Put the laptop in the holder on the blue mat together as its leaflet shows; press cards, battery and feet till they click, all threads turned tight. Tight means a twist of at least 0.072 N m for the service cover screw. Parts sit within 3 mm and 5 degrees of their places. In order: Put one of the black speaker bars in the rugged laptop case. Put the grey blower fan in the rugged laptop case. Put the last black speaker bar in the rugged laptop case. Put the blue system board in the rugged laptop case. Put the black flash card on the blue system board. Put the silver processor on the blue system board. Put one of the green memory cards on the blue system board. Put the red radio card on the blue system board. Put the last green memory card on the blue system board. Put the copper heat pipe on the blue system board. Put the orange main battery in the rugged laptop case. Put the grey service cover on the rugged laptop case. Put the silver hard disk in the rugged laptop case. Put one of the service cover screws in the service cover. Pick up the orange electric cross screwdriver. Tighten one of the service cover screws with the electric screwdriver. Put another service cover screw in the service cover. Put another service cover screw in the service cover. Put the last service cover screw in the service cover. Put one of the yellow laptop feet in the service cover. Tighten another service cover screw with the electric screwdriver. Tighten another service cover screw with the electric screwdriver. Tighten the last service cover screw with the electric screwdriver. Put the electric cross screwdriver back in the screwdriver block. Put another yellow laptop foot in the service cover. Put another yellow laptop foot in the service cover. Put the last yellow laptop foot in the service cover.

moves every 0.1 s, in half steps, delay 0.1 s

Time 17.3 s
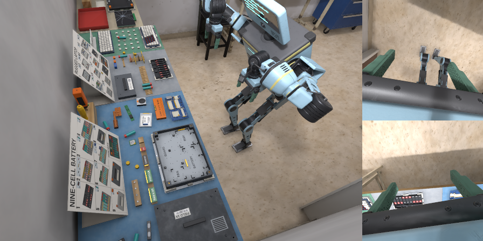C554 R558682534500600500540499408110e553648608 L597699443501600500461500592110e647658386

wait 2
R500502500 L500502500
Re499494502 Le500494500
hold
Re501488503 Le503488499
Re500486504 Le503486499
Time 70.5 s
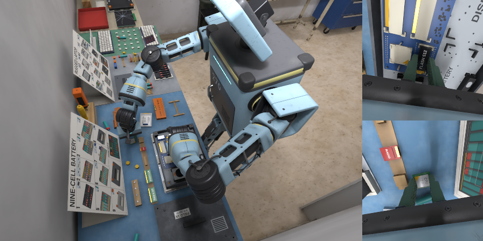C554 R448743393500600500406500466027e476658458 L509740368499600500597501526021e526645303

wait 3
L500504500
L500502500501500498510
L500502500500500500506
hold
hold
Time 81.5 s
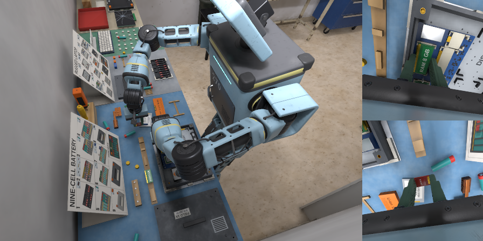C554 R456727409500600500404500472029e471645479 L490740383499600500596501527029e515645320

hold
L500496500
L500472500
R507500498 L496448491e504462487
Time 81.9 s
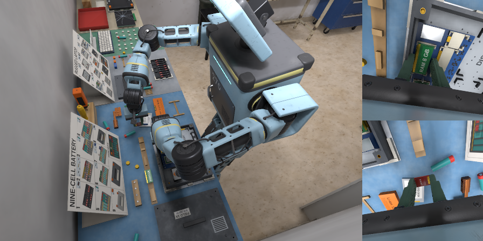C554 R456727409500600500404500472029e471645479 L490739383499600500596501527034e515645320

R541502489 L479450450e517458461
R577506478 L463468404501498498512e534472439
R602508471 L452486378e542488433
R611508467 L450502375e541498443
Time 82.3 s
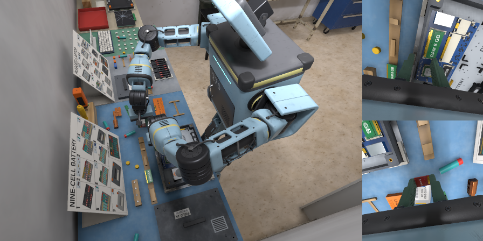C554 R464727407500600500404500473029e471645478 L485730372499600500596501527040e519638312

R615512469 L457530390500498500500e529518463
R611512469499498498500 L463548410e518530480
R588516477 L478548448e506530495
R561516484 L491534481
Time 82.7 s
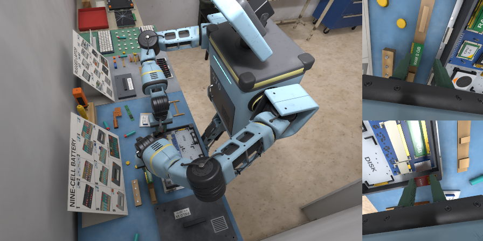C554 R489730400500600500404500472029e472647470 L476735348500600500596500528046e526641303

R531514492 L499516498
R513510498 L500504500
R505506497
R501504498
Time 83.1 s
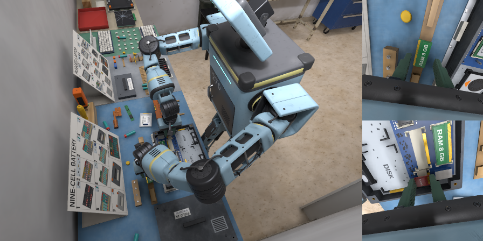C554 R497733398500600500404500472029e473650465 L475740345500600500596500528046e526643303

hold
hold
hold
R500512500 L498520501500502500500
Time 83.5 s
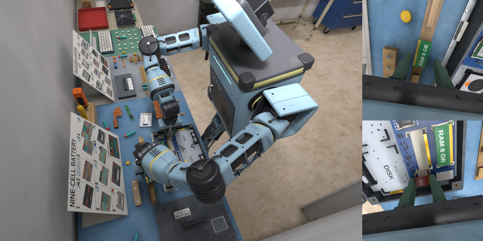C554 R497733397500600500404500472029e473651465 L475740345500600500596500528046e526643303

R498522499 L496538501500504500500
R498518499 L496532499
R498508499 L498512499
R500504500 L500504500
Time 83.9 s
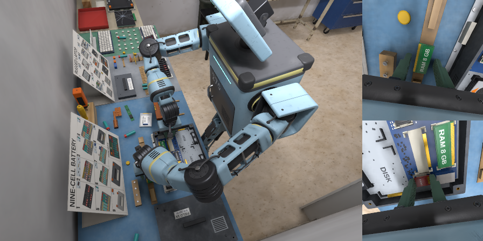C554 R497736397500600500404500472029e473653465 L474745345500600500596500527046e525647304

R502504501
hold
hold
L500500500500500500472
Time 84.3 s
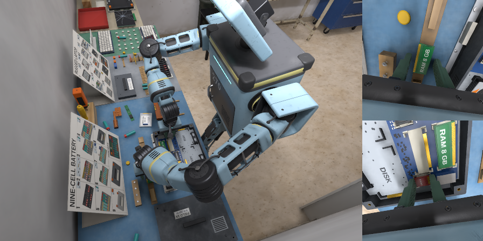C554 R497737397500600500404500472029e474653465 L474746345500600500596500527046e525647305

hold
hold
hold
L500498500
L500484500
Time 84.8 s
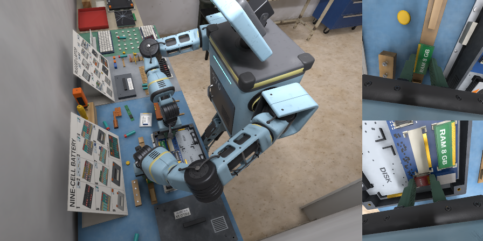C554 R497737397500600500404500472029e474653464 L474746345500600500596500527029e525648305

L500472500
L500480500
hold
L500500500
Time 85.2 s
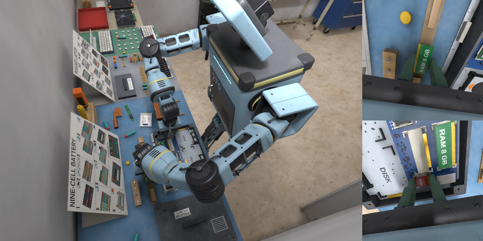C554 R497737397500600500404500472029e474653465 L474742345500600500596500527029e526645303

hold
R500500500500498500510 L499492502
R500500500500500500504 L497456512e496470499
L494422527e493450502
L486426556e479460523
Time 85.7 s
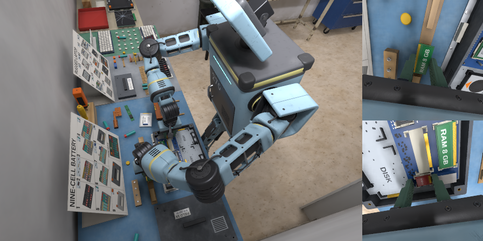C554 R497737397500600500404500471035e473653465 L474738346499600500596501527029e525643303

R501500498 L479452579e466482546
R500496500 L483480566e469496543
R500490500 L489496537
L497504512
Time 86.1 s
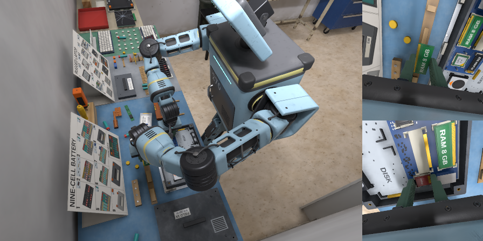C554 R497736397500600500404500472033e474653464 L470726360500600500596500527029e520637310

R501496498
hold
R500500500500500500476
hold
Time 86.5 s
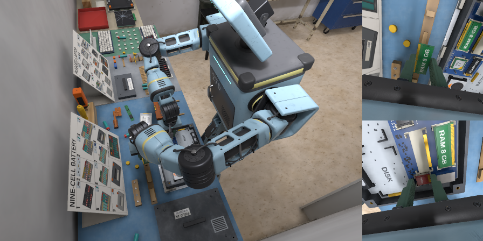C554 R497735397500600500404500472033e473652465 L470727361500600500596500527029e519637311

L500500500
hold
R500502500
R500508500
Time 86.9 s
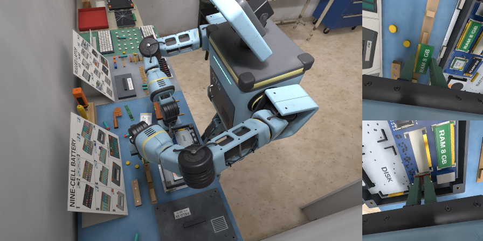C554 R497736397500600500404500472008e473652464 L470727361500600500596500527029e519637311

R500512500
R500512500
R500512500
hold
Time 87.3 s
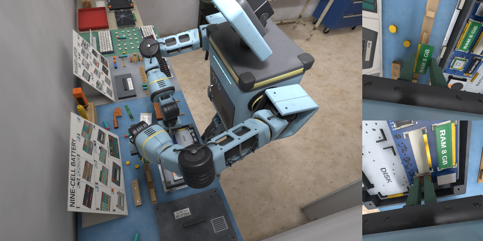C554 R497737397500600500404500472008e474653464 L470727361499600500596500527029e519637311

hold
hold
hold
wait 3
L498498499
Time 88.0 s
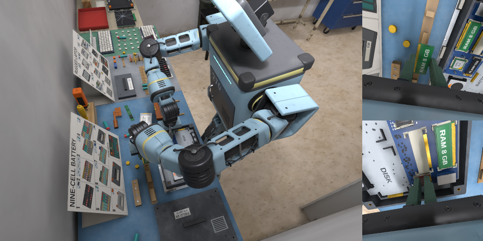C554 R497737397500600500404500472008e474653464 L470727361500600500596500527029e519637311

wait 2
L499500498
hold
R500496500
R500468500
R473452515499516502500
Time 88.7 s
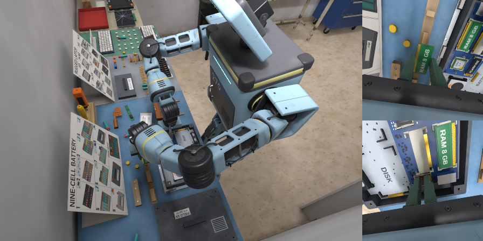C554 R497736397500600500404500472008e473653464 L469727361500600500596500527029e519637311

R425462543500542500500
R391482562500562500540e492478585 L522504519
R378494569500568500540e497484582 L558508550
R378500569500568500540e502492573 L589510574499498498500
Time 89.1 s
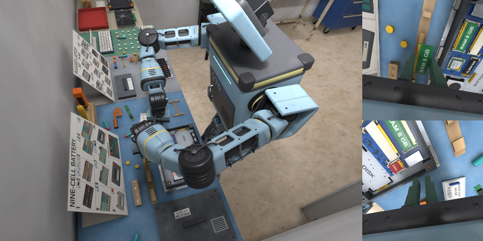C554 R480728407500600500400500506019e472647476 L473727364499600500596500527029e519637311

R381502568500568500540 L607516583
R379502567499568502536 L600522579
R378504569499568502500 L580528563e485516531
R378504569500568500500 L554528543500498500500e486516527
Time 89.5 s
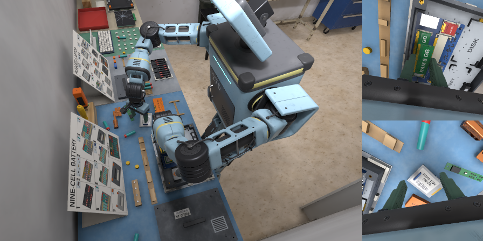C554 R453729422500600500417500555076e472647490 L494731381500600500596500527029e517638315

R379506567502568501500 L527522520e493514517
R384516564501566502500 L510516507
R387526561501562504500
R415536548499548502500
